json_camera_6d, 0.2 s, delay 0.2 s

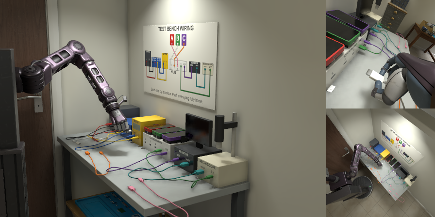R -167 113 1694, 26 92 29, 40 18 -90, 5, tips 16 26 90, 16 50 91, 5 38 53, -9 36 46, -18 35 42. Base. Camera 523, 0 -98 -19
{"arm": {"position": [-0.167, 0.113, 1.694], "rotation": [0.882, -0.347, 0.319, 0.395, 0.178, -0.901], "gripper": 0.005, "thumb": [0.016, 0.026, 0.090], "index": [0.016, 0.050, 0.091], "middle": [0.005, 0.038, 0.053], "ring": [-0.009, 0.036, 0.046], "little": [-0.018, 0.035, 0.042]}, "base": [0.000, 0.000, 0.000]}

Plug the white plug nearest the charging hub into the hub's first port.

{"arm": {"position": [-0.144, 0.169, 1.723], "rotation": [0.834, -0.364, 0.414, 0.497, 0.169, -0.851], "gripper": 0.000, "thumb": [0.017, 0.039, 0.084], "index": [0.017, 0.039, 0.084], "middle": [0.005, 0.038, 0.053], "ring": [-0.009, 0.036, 0.047], "little": [-0.018, 0.035, 0.042]}, "base": [0.000, 0.000, -0.001]}
